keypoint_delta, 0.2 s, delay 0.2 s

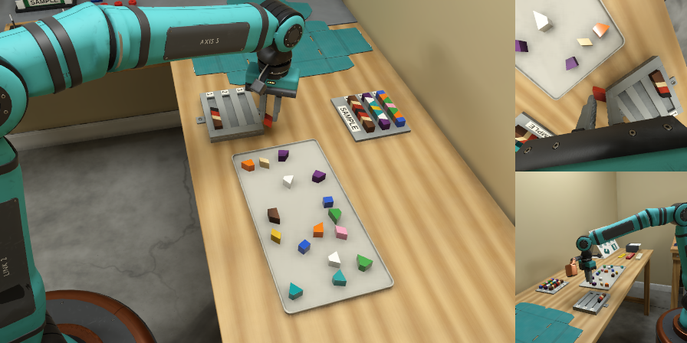R 25 682 826, -6 100 1, -98 -6 17, 18. Camera 758, 0 73 69, 100 0 0

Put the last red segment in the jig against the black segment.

R410504577475500503485495482
